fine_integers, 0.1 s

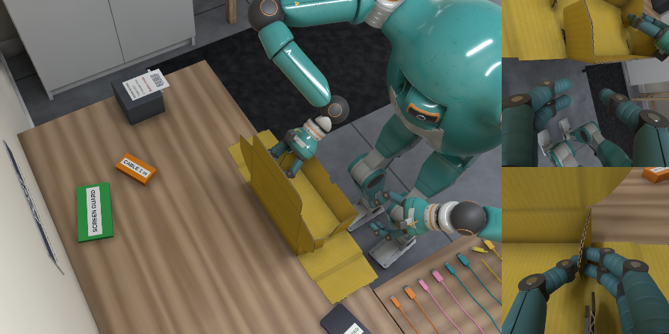R 549 -100 38, 82 -2 -57, -3 -100 -2, 0, tips 0 -10 145, 12 5 144, -12 3 146. L 420 158 58, 29 -68 -67, -36 -73 58, 34, tips 0 26 145, 12 -25 147, -12 -25 147. Base. Camera 1042 440 1199, -33 -43 -84, -81 59 2
54894,-10031,3792,27835,-558,14542,0,0,-1002,14519,1152,500,14414,-1151,294,14562,41985,15821,5838,23522,-3053,5378,3408,0,2596,14544,1151,-2499,14663,-1152,-2546,14664,0,0,0

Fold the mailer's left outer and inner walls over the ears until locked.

54989,-10168,3246,27923,-607,14149,0,0,1688,12888,1151,-1391,13531,-1151,-1581,13483,41875,12483,6019,23572,-3023,5313,3431,0,2614,14546,1152,-2509,14657,-1152,-2582,14716,-2,-11,-3
